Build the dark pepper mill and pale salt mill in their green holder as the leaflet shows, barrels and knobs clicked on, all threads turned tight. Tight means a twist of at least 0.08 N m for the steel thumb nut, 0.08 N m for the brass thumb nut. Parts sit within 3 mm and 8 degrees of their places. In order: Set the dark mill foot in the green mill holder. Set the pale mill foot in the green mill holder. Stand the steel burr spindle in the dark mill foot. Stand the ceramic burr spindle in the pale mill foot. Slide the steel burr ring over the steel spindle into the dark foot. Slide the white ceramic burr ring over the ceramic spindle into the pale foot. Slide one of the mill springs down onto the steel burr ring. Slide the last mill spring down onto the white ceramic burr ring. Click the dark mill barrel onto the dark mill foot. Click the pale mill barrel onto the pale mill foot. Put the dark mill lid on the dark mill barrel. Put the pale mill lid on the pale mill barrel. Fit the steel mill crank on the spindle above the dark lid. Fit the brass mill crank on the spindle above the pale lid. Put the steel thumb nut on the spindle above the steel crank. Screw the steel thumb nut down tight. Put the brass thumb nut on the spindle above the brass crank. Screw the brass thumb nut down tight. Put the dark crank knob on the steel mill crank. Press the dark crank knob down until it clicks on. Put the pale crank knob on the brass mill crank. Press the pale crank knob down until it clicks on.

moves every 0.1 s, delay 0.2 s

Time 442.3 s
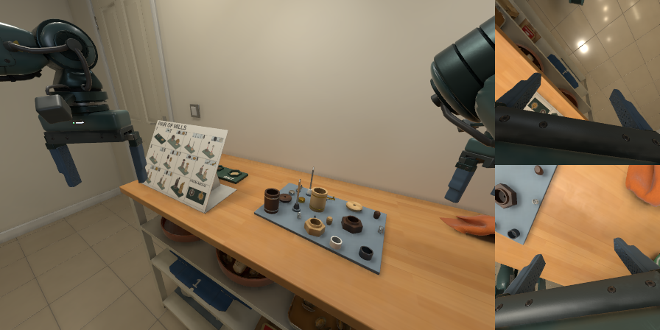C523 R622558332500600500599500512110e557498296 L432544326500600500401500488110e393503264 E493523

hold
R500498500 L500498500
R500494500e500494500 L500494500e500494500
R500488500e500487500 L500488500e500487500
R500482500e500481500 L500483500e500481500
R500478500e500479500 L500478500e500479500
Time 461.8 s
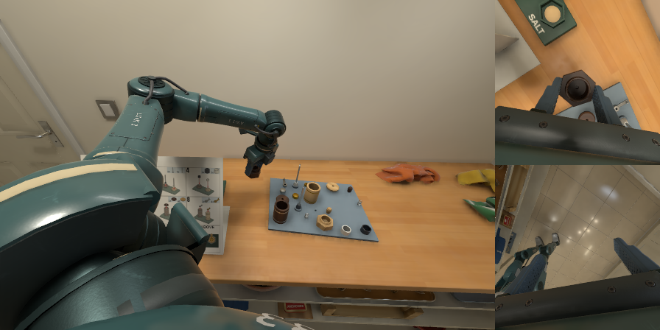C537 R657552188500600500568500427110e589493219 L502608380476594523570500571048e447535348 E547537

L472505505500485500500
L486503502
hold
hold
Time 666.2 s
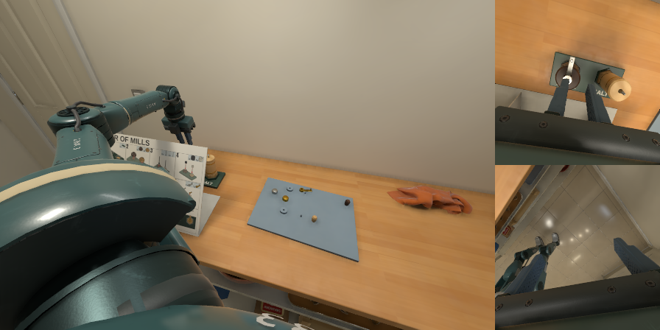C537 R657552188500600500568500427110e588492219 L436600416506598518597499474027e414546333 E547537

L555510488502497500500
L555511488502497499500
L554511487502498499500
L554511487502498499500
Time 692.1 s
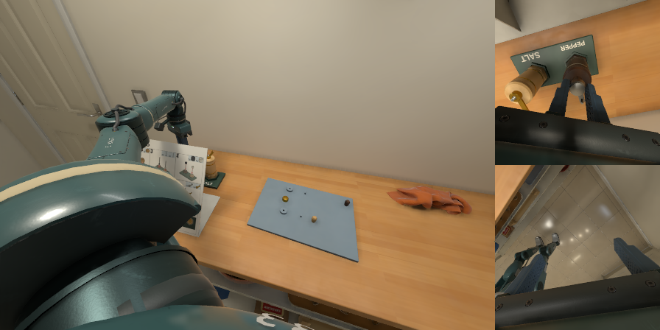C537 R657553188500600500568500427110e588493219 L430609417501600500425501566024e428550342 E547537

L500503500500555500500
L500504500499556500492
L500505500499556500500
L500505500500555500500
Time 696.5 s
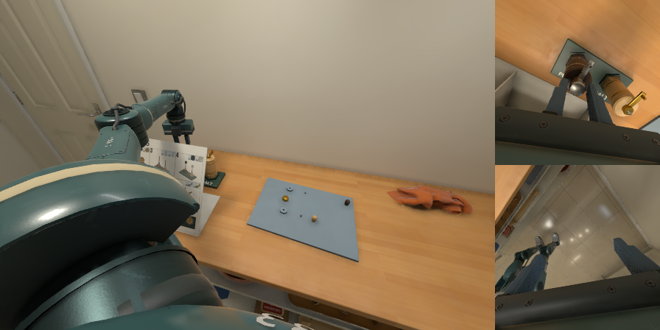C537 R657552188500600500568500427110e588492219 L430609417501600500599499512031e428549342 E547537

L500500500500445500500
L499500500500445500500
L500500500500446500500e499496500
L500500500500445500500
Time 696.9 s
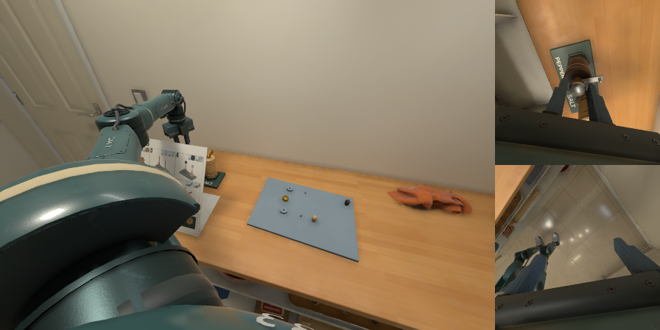C537 R657552188500600500568500427110e588492219 L430608417501600500561500580031e429550342 E547537

L500499500500445500500
L500500500500445500500
L500500500500445500500
L500500500500445500500
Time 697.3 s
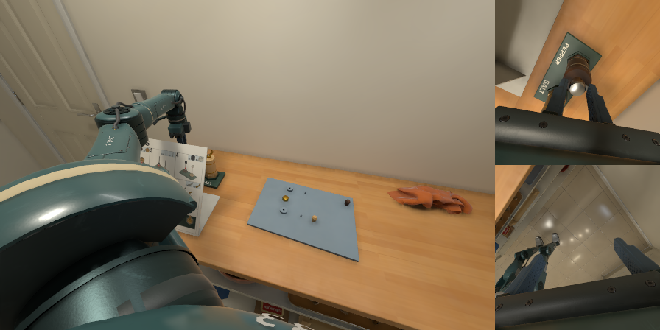C537 R657552188500600500568500427110e588492219 L430608417502600500485500599031e428549342 E547537

L500500500499453500486
L500501499499490500500
L501502500500530500500
L500503500500551500500
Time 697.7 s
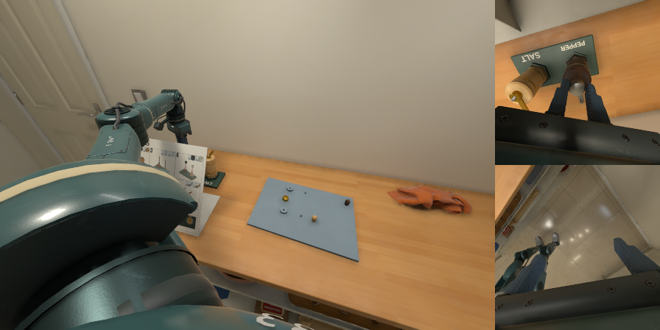C537 R657552188500600500568500427110e588492219 L430608417502600499426502567025e429549342 E547537

L500504500500555500500
L500504500500556500492
L500505500500556500500
L500505500500556500500
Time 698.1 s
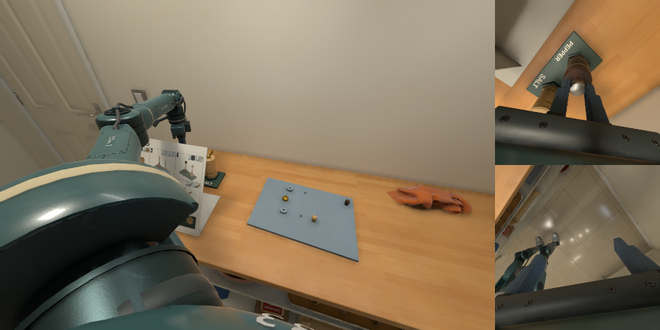C537 R657552188500600500568500427110e588492220 L430608417501600500486500599024e428549342 E547537

L499505501499556500500
L499505501499556500500
L500505500500555500500
L500505500500556500500
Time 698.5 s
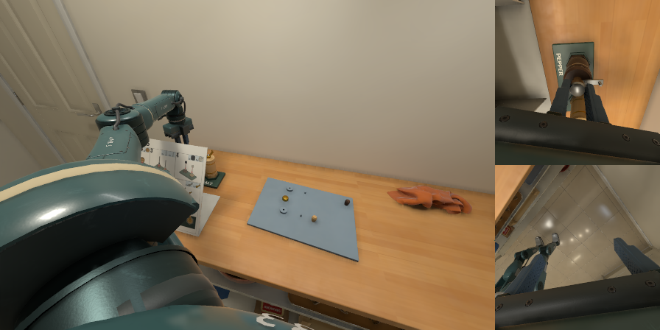C537 R657552188500600500568500427110e588492220 L430608417502600500562499579024e429549343 E547537

L499505500500556500500
L500505501500556500500
L500505501500556500500
L500505501500556500500
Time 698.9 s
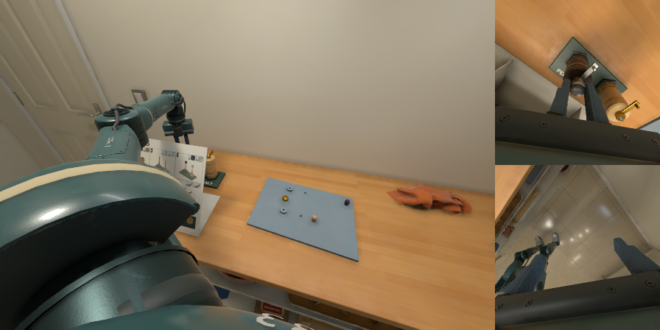C537 R657552188500600500568500427110e588493220 L430608417502600500599498511024e428550342 E547537

L500505500500555500500
L499505500499555500500
L499505500499556500500
L500505500500556500500e500498502
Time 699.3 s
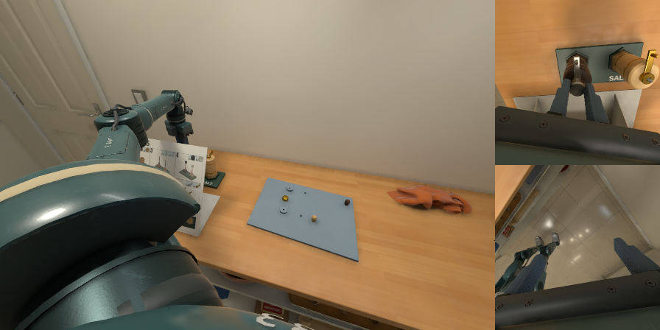C537 R657552188500600500568500427110e588492220 L430609417502600500570499429024e428550342 E547537

L500505500500556500500
L499505501500556500500
L500505501500556500500
L500505501500555501500
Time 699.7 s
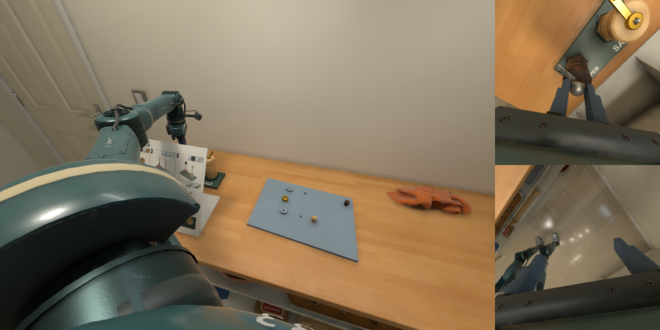C537 R657553188500600500568500427110e588493220 L430609417502600500508500400024e428550342 E547537

L499505500500555501500
L499505500499556500500
L499505501499552500500
L500505501499534500500
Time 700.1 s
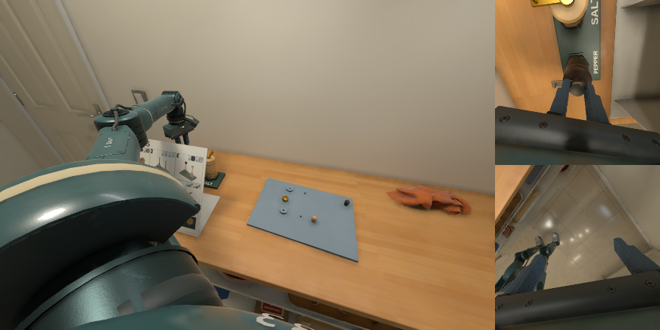C537 R657553188500600500568500427110e588493220 L430609417502600500427502432024e428550342 E547537

hold
L500505500500503500500
hold
hold
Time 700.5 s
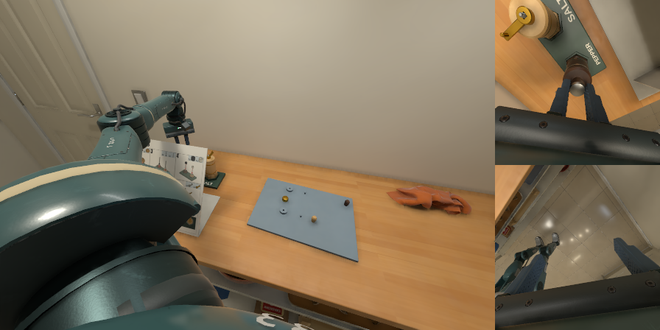C537 R657553188500600500568500427110e588493220 L430609417502600500410502456024e429550343 E547537

hold
L500504501499478500510
L500503501500456500507
L500502500500446501500
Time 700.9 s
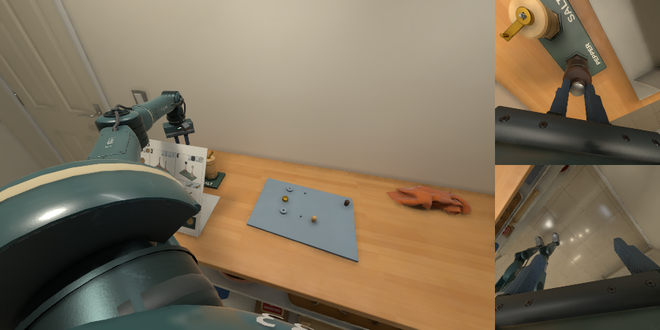C537 R657553188500600500568500427110e588493220 L430609417502600500416502446024e429550342 E547537

L499499500500445500500
L500497500500445500500
L500498500500445500500
L500499500500445500500
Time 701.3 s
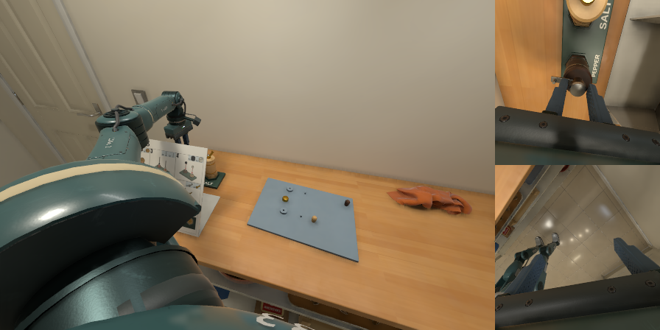C537 R657553188500600500568500427110e589493219 L430610417502600500469501405031e428550342 E547537

L499500500500445500500
L500500500500445500500
L501500500500445501500
L500500500500445501500
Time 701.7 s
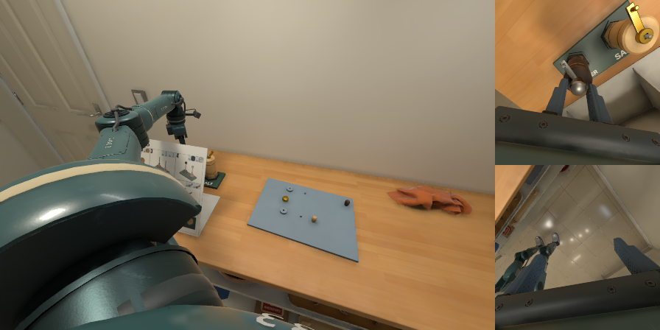C537 R657553188500600500568500427110e589493219 L430609417502600500547499412031e428550342 E547537

L500500500500445500500
L500500500500445500500e499496499
L500500500500445500500
L500500500500445500500
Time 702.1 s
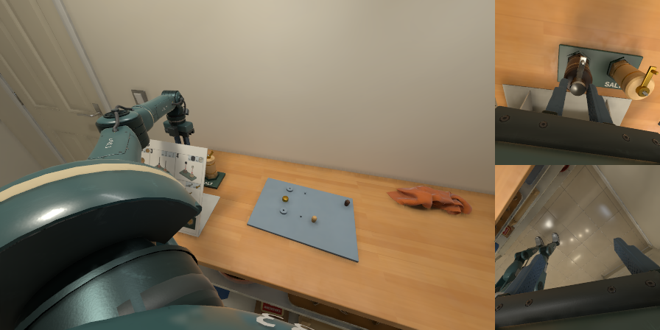C537 R657553188500600500568500427110e589493219 L430609417501600500598499483031e429550342 E547537

L500501500500445500500
L500501500500446500500
L500500500500445500500
L500500500500445501500
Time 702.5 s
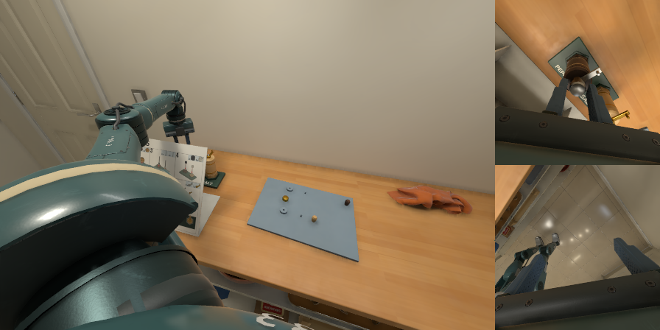C537 R657552188500600500568500427110e588492219 L430609417502600500586499550031e429549342 E547537

L500500500500445501500
L500500500500445500500
L500500500500445500500
L500500500500445500500
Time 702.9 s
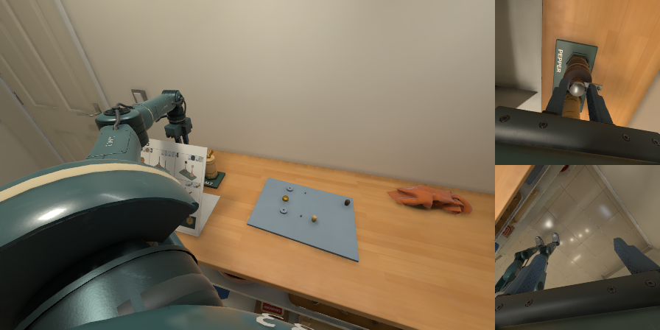C537 R657552188500600500568500427110e588492219 L430609417501600500524500597031e428549342 E547537

L500500500500446500500
L499500499500445500500
L500500499500452500486
L500501500500489500500
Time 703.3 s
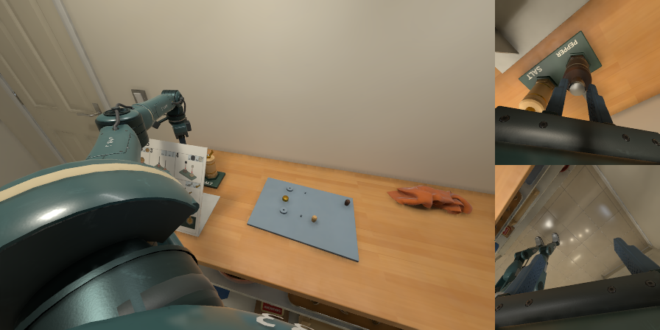C537 R657552188500600500568500427110e588492219 L430609417502600500447501585031e428549342 E547537

L501502501500530500500
L501502500500551500500
L500503500499555500492
L500504500499556500500
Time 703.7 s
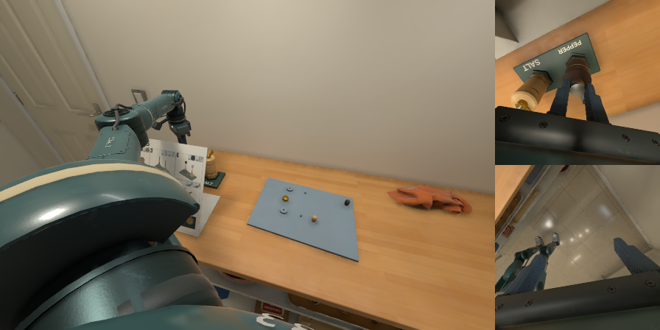C537 R657552188500600500568500427110e588492219 L430609417501600500448501585024e428550342 E547537

L500505500500556500500
L500505500500556500500
L500505500499556500500
L500505501499556500500
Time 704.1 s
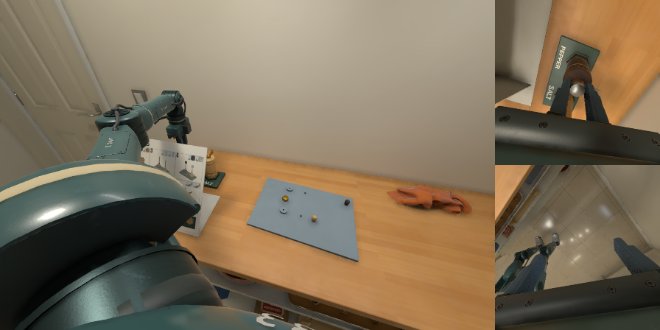C537 R657552188500600500568500427110e588493220 L430609417501600500525499597024e428550342 E547537

L500505500500555500500e500498501
Re500500500 L500505500500555500500e499497500
L499505500500556500500
L499504501500556500500
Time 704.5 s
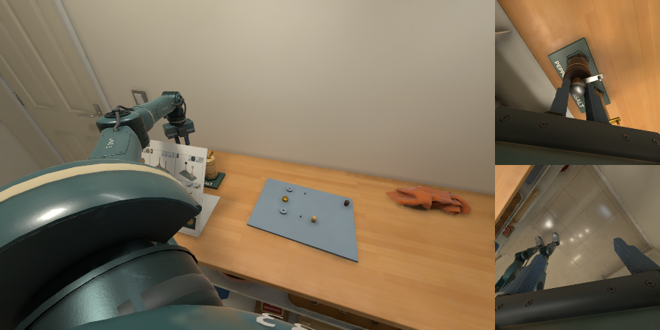C537 R657553188500600500568500427110e589493220 L430610417501600500591499541024e428550342 E547537

L500504501499556500500
L500504500499556500500
L500504500500556500500
L499504500500555500500
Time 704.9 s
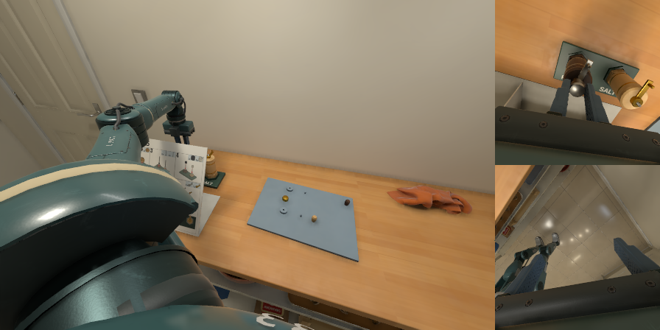C537 R657552188500600500568500427110e588492220 L430609417501600500593499463024e429549343 E547537

L499504500500555500500
L500504500500556500500
L500504501499556500500
L500504501499556500500
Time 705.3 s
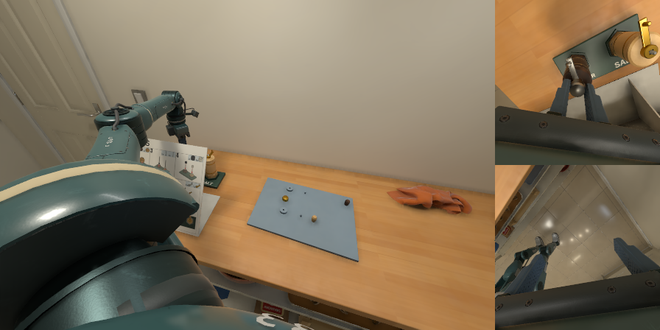C537 R657552188500600500568500427110e588493220 L430609417501600500547500412024e428549342 E547537

L500504500500556500500
L499504500500556500500
L499504500499555500500
L500504500499555500500
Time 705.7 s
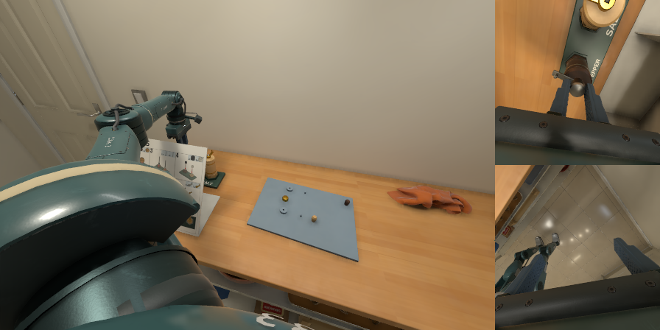C537 R657552188500600500568500427110e588493220 L430609417501600501469501405024e428550342 E547537

L500504500500552500500
L499504500500534500500
hold
hold
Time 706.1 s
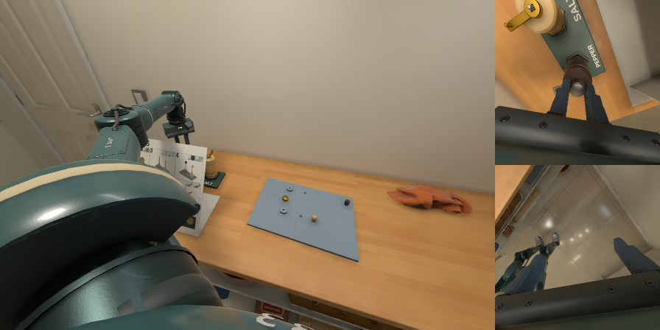C537 R657552188500600500568500427110e588493220 L430609417502600500412502453024e428550342 E547537

hold
L500503501499479500510
L500502501499457500507
L500501500500446501500
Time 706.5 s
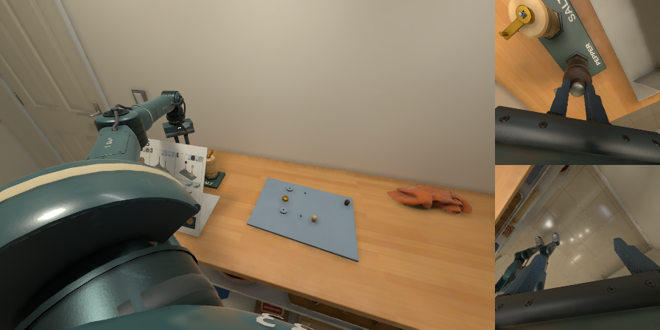C537 R657552188500600500568500427110e588493220 L430609417502600500416502445024e428550342 E547537

L500499500500445501500
L500498500500445500500
L500498500500445500500
L499499500500445500500
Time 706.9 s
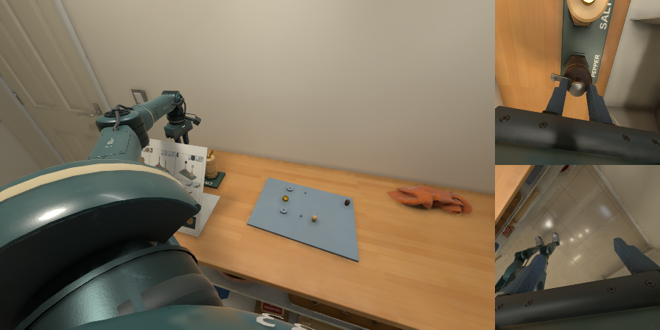C537 R657552188500600500568500427110e588493219 L430609417501600500470500404031e429550342 E547537

L500500500500445500500
L500500500500446501500e499495499
L500500500500446501500
L500499500500445500500
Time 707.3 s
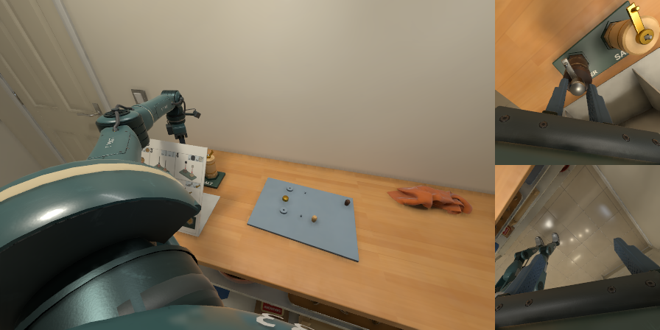C537 R657552188500600500568500427110e588492219 L430609417502600499548499412031e429550342 E547537

L500500500500445500500
L500500500500445500500
L500500500500445501500
L500500500500446501500
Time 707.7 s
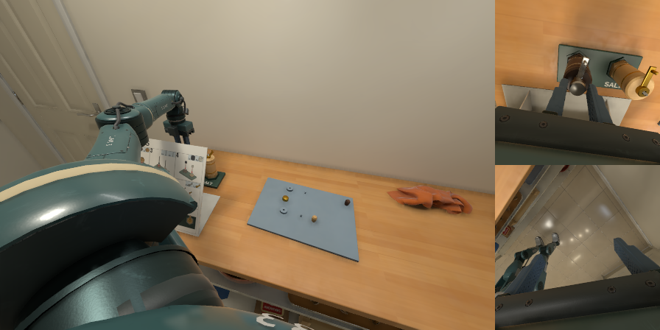C537 R657552188500600500568500427110e588492219 L430609417502600500596498473031e429549342 E547537

L500501500500446500500
L500501500500445500500
L500500500500445500500
L500500500500446501500
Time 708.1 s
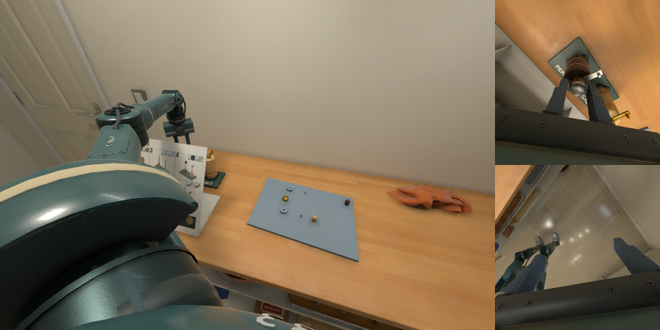C537 R657552188500600500568500427110e588492219 L430609417502600500587499550031e429549342 E547537

L500500500500446501500
L500500500500445500500
L500500500500445500500
L500500500500445500500
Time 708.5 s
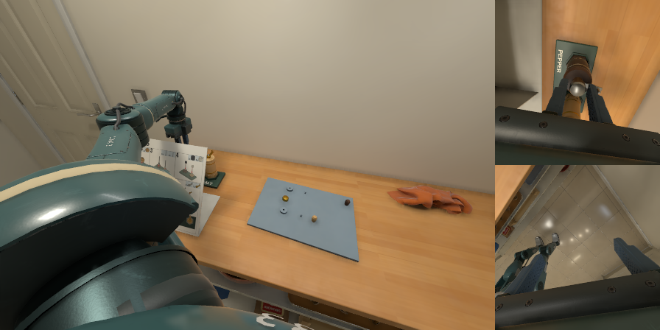C537 R657552188500600500568500427110e588492219 L430609417501600500525500597031e429549342 E547537

L500500500500445500500
L500500500500445500500
L500500500500453501486
L500501500500490500500
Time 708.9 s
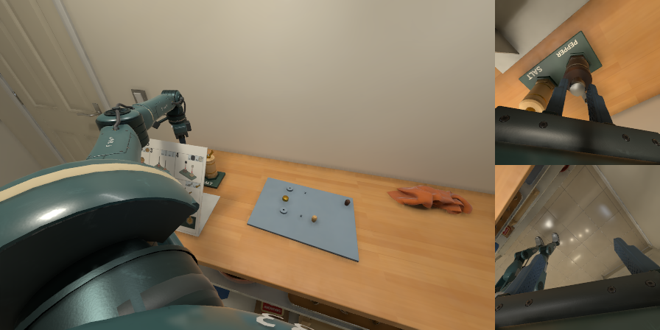C537 R657552188500600500568500427110e588492219 L430609417502600500447501585031e429549342 E547537

L500502500500530500500
L500502500500551500500
L500503500500555500500
L500504500499556500492
